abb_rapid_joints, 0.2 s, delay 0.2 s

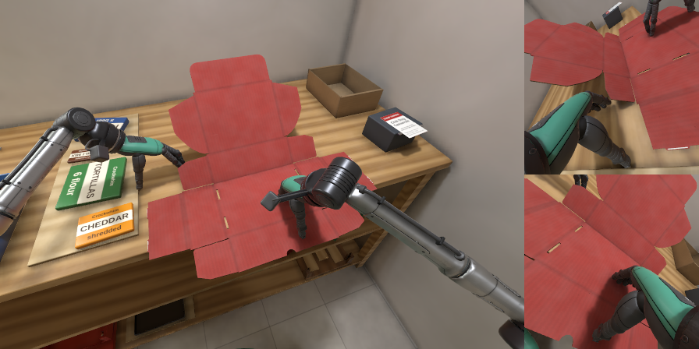R joints 34 33 -50 118 26 -81 38, 428 -52 872, -8 -2 -100, 93 35 -8, 96, tips 15 -12 123, 21 106 124, 4 103 125, -12 107 122, -28 104 102. L joints 35 44 -20 80 77 -76 -44, 530 299 878, -7 -5 -100, -63 78 0, 96, tips 15 12 123, 21 -106 124, 4 -107 125, -13 -107 122, -28 -104 102. Torso joints 290. Base. Head 3 43. Camera 111 3 1345, 68 3 -73, 5 -100 0
T_ROB_R: MoveAbsJ [33.9,33.5,-50.1,118.0,26.4,-81.1,37.9], vmax, fine, tool0;
T_ROB_R: g_MoveTo 96.0;
T_ROB_R: Set_thumb [15.1,-11.7,122.9];
T_ROB_R: Set_index [21.2,105.9,124.2];
T_ROB_R: Set_middle [4.0,103.4,125.3];
T_ROB_R: Set_ring [-12.5,106.8,121.6];
T_ROB_R: Set_little [-28.1,104.4,102.2];
T_ROB_L: MoveAbsJ [34.9,43.8,-19.6,79.6,77.0,-75.9,-44.2], vmax, fine, tool0;
T_ROB_L: g_MoveTo 96.0;
T_ROB_L: Set_thumb [15.0,12.2,123.0];
T_ROB_L: Set_index [20.8,-106.0,124.1];
T_ROB_L: Set_middle [4.2,-106.6,125.1];
T_ROB_L: Set_ring [-12.5,-106.9,121.5];
T_ROB_L: Set_little [-28.1,-104.4,102.2];
Set_torso [289.6];
Set_base [0.0,0.0,0.0];
Set_head [2.6,42.7];

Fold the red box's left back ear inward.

T_ROB_R: MoveAbsJ [34.4,32.4,-50.5,114.4,28.8,-81.5,36.5], vmax, fine, tool0;
T_ROB_R: Set_thumb [15.2,-11.8,122.9];
T_ROB_R: Set_index [21.1,105.5,123.9];
T_ROB_R: Set_middle [5.0,126.4,120.3];
T_ROB_R: Set_ring [-12.6,106.7,121.6];
T_ROB_R: Set_little [-28.2,104.3,102.2];
T_ROB_L: MoveAbsJ [35.5,43.5,-19.9,78.9,76.9,-76.0,-44.4], vmax, fine, tool0;
T_ROB_L: Set_thumb [15.0,12.0,123.1];
T_ROB_L: Set_index [20.9,-106.9,123.5];
T_ROB_L: Set_middle [4.2,-106.8,125.0];
Set_base [0.2,0.0,0.0];
